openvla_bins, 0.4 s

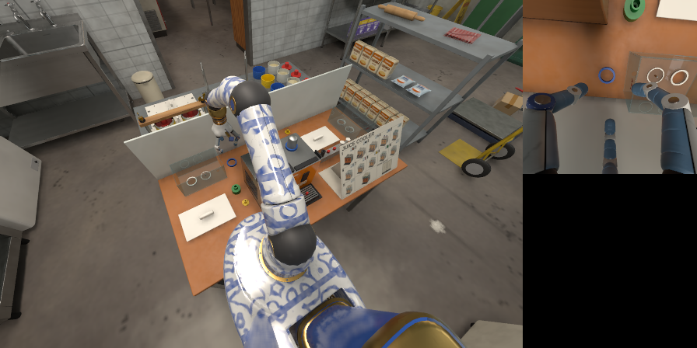R -175 -149 917, 1 53 85, -100 6 -2, 72, tips 0 -44 146, 38 22 146, -37 22 146. Base. Camera 878, 0 -55 -84

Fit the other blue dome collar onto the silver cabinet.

130 155 198 124 105 92 130 128 128 128 128 128 128 128 128 128 128 128 128
